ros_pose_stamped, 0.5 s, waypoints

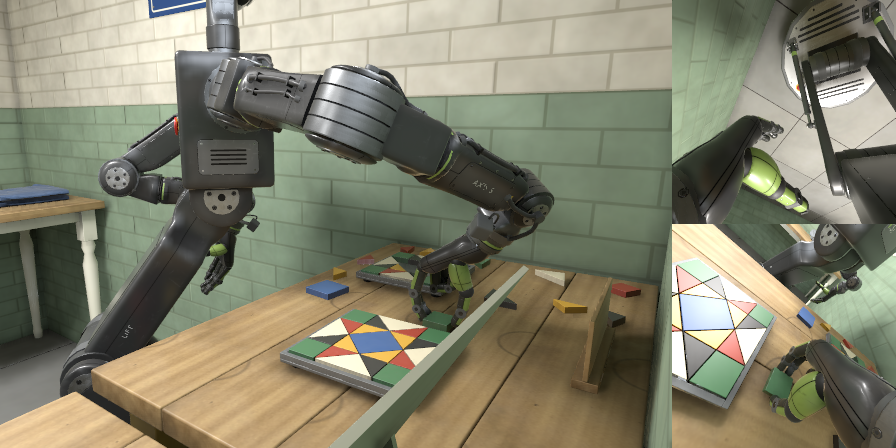R 319 -387 839, 0 0 -100, -62 78 0, 37, tips 15 21 124, 24 72 125, 6 73 125, -10 40 63, -21 40 57. L -63 192 755, -86 -22 -46, -39 -32 87, 96, tips 15 12 123, 21 -106 124, 4 -106 125, -13 -107 122, -28 -104 102. Base. Camera -24 -1025 1135, 25 94 -21, 97 -26 0
right_pose: {position: {x: 0.3189, y: -0.3866, z: 0.8394}, orientation: {x: 0.329, y: -0.944, z: -0.001, w: 0.001}}
right_gripper: {position: 0.0367}
right_thumb: {thumb_x: 0.0150, thumb_y: 0.0208, thumb_z: 0.1240}
right_index: {index_x: 0.0239, index_y: 0.0725, index_z: 0.1250}
right_middle: {middle_x: 0.0061, middle_y: 0.0726, middle_z: 0.1249}
right_ring: {ring_x: -0.0099, ring_y: 0.0402, ring_z: 0.0629}
right_little: {little_x: -0.0210, little_y: 0.0396, little_z: 0.0566}
left_pose: {position: {x: -0.0629, y: 0.1921, z: 0.7551}, orientation: {x: 0.728, y: -0.450, z: -0.361, w: 0.371}}
left_gripper: {position: 0.0960}
left_thumb: {thumb_x: 0.0150, thumb_y: 0.0120, thumb_z: 0.1231}
left_index: {index_x: 0.0211, index_y: -0.1057, index_z: 0.1242}
left_middle: {middle_x: 0.0040, middle_y: -0.1062, middle_z: 0.1253}
left_ring: {ring_x: -0.0125, ring_y: -0.1069, ring_z: 0.1215}
left_little: {little_x: -0.0281, little_y: -0.1044, little_z: 0.1022}
base: {forward: 0.0000, left: 0.0000, turn_left: 0.000}

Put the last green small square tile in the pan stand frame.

right_pose: {position: {x: 0.3263, y: -0.3747, z: 0.8741}, orientation: {x: 0.293, y: -0.956, z: 0.000, w: -0.001}}
right_gripper: {position: 0.0219}
right_thumb: {thumb_x: 0.0156, thumb_y: 0.0310, thumb_z: 0.1222}
right_index: {index_x: 0.0226, index_y: 0.0666, index_z: 0.1239}
right_middle: {middle_x: 0.0060, middle_y: 0.0666, middle_z: 0.1238}
right_ring: {ring_x: -0.0098, ring_y: 0.0403, ring_z: 0.0582}
right_little: {little_x: -0.0210, little_y: 0.0402, little_z: 0.0534}
left_pose: {position: {x: -0.0630, y: 0.1923, z: 0.7551}, orientation: {x: 0.727, y: -0.450, z: -0.361, w: 0.372}}
